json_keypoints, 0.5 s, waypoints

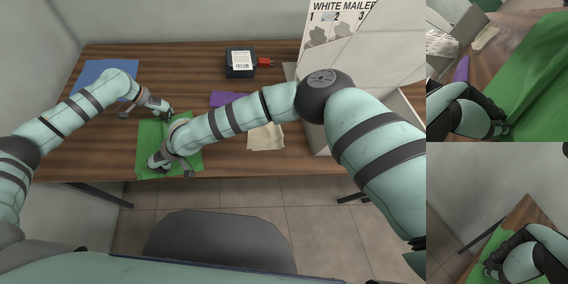R 307 189 12, 0 -1 -100, -19 98 -1, 0, tips 13 33 104, 18 40 105, 3 36 104. L 500 225 13, 1 1 -100, -19 98 0, 0, tips 12 -34 105, 18 -42 105, 4 -41 105. Base. Head 6 54. Camera 129 8 565, 47 6 -88, 10 -100 -1
{"right": {"points": [306.5, 190.4, 132.0, 308.4, 179.5, 12.0, 304.7, 199.1, 11.9], "thumb": [12.9, 32.8, 104.3], "index": [17.8, 39.6, 104.7], "middle": [3.3, 36.5, 104.4]}, "left": {"points": [499.7, 224.4, 132.7, 498.5, 234.9, 12.8, 502.3, 215.3, 12.7], "thumb": [11.6, -33.9, 105.2], "index": [18.3, -41.9, 105.4], "middle": [4.0, -41.0, 105.4]}, "base": [0.0, 0.0, 0.000], "head": [0.098, 0.949]}

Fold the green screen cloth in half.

{"right": {"points": [306.9, 190.4, 133.5, 311.8, 163.0, 13.7, 301.8, 215.4, 13.2], "thumb": [12.1, 11.1, 105.1], "index": [18.0, 65.3, 105.8], "middle": [3.6, 65.7, 106.2]}, "left": {"points": [499.9, 225.0, 130.0, 498.5, 235.7, 10.0, 502.3, 215.6, 9.9], "thumb": [18.2, -71.4, 82.6], "index": [14.1, -16.6, 89.6], "middle": [4.3, -28.8, 97.8]}, "base": [-0.1, 0.1, 0.000]}
